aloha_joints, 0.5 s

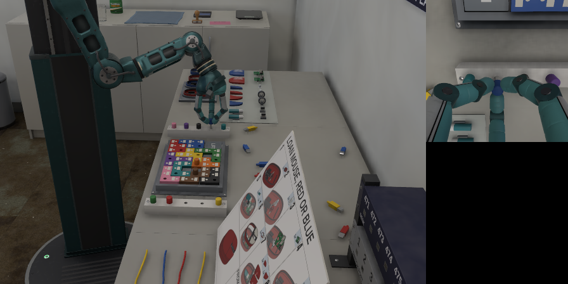R joints -93 13 97 -30 -83 -133, 111 416 61, 0 0 -100, -73 -68 0, 10, tips 0 -13 152, 12 7 152, -11 7 152. Torso joints 724. Base. Camera 1399 95 687, -85 22 -47, 24 97 0
[-1.628, 0.225, 1.700, -0.521, -1.451, -2.330, 0.07, 0.000, -0.013, 0.152, 0.012, 0.007, 0.152, -0.011, 0.007, 0.152, 0.724, 0.000, 0.000, 0.000]

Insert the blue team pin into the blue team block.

[-1.506, 0.207, 1.859, -0.523, -1.584, -2.393, 0.00, 0.000, -0.004, 0.148, 0.002, 0.001, 0.146, 0.001, 0.000, 0.145, 0.724, 0.000, 0.000, 0.000]
